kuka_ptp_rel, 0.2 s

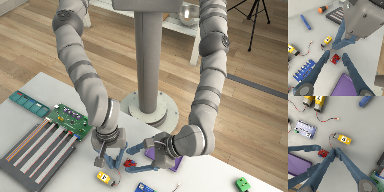R joints 79 3 -93 40 -123 81 6, 728 -47 29, 20 3 -98, 17 -99 0, 0. L joints 65 7 -52 28 -107 83 -106, 719 12 52, 6 -74 -67, -100 -9 0, 45. Camera 957 89 724, -61 -8 -79, -11 99 -1

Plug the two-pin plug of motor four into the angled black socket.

L: PTP_REL {A1 -2.47, A2 1.53, A3 0.67, A4 4.61, A5 -0.52, A6 -3.32, A7 4.91}
